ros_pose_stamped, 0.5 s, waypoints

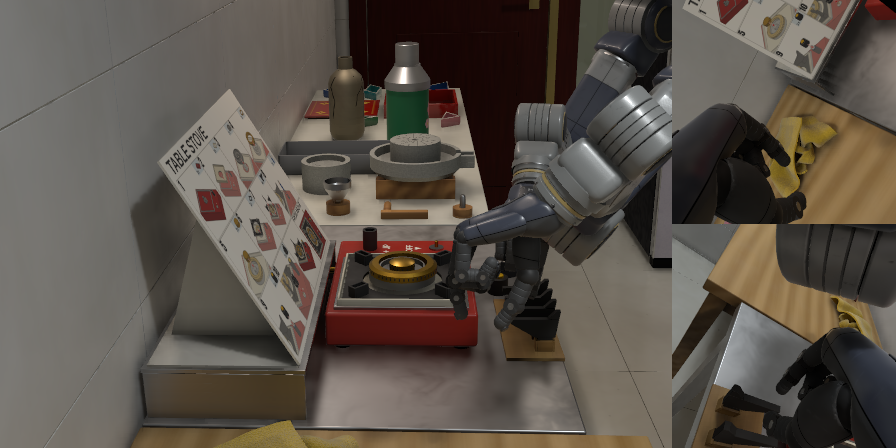R 325 274 98, 5 11 -99, 20 97 11, 9, tips 15 30 124, 15 63 125, 6 44 75, -10 40 66, -21 39 60. L 419 581 202, 18 19 -96, -91 39 -9, 15, tips 15 -25 124, 15 -68 126, 7 -43 74, -10 -40 66, -21 -39 60. Base. Camera 486 1432 605, 9 -94 -34, -100 -8 -3
right_pose: {position: {x: 0.3250, y: 0.2745, z: 0.0981}, orientation: {x: 0.100, y: 0.993, z: 0.055, w: 0.022}}
right_gripper: {position: 0.0089}
right_thumb: {thumb_x: 0.0152, thumb_y: 0.0298, thumb_z: 0.1245}
right_index: {index_x: 0.0153, index_y: 0.0633, index_z: 0.1248}
right_middle: {middle_x: 0.0061, middle_y: 0.0441, middle_z: 0.0747}
right_ring: {ring_x: -0.0097, ring_y: 0.0401, ring_z: 0.0661}
right_little: {little_x: -0.0213, little_y: 0.0390, little_z: 0.0598}
left_pose: {position: {x: 0.4186, y: 0.5809, z: 0.2023}, orientation: {x: -0.550, y: 0.825, z: 0.030, w: 0.130}}
left_gripper: {position: 0.0153}
left_thumb: {thumb_x: 0.0150, thumb_y: -0.0255, thumb_z: 0.1240}
left_index: {index_x: 0.0148, index_y: -0.0685, index_z: 0.1258}
left_middle: {middle_x: 0.0066, middle_y: -0.0431, middle_z: 0.0740}
left_ring: {ring_x: -0.0096, ring_y: -0.0403, ring_z: 0.0659}
left_little: {little_x: -0.0213, little_y: -0.0386, little_z: 0.0598}
base: {forward: 0.0000, left: 0.0000, turn_left: 0.000}

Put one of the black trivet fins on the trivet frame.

right_pose: {position: {x: 0.3149, y: 0.2876, z: 0.0832}, orientation: {x: -0.007, y: 1.000, z: 0.024, w: -0.001}}
right_gripper: {position: 0.0097}
right_thumb: {thumb_x: 0.0146, thumb_y: 0.0291, thumb_z: 0.1243}
right_index: {index_x: 0.0146, index_y: 0.0640, index_z: 0.1252}
right_middle: {middle_x: 0.0057, middle_y: 0.0440, middle_z: 0.0741}
right_ring: {ring_x: -0.0097, ring_y: 0.0403, ring_z: 0.0657}
right_little: {little_x: -0.0209, little_y: 0.0391, little_z: 0.0595}
left_pose: {position: {x: 0.4186, y: 0.5806, z: 0.2024}, orientation: {x: -0.549, y: 0.825, z: 0.030, w: 0.130}}
left_gripper: {position: 0.0156}
left_thumb: {thumb_x: 0.0149, thumb_y: -0.0246, thumb_z: 0.1240}
left_index: {index_x: 0.0146, index_y: -0.0681, index_z: 0.1258}
left_middle: {middle_x: 0.0065, middle_y: -0.0432, middle_z: 0.0742}
left_ring: {ring_x: -0.0096, ring_y: -0.0403, ring_z: 0.0651}
left_little: {little_x: -0.0211, little_y: -0.0386, little_z: 0.0598}
base: {forward: -0.0001, left: 0.0002, turn_left: 0.000}
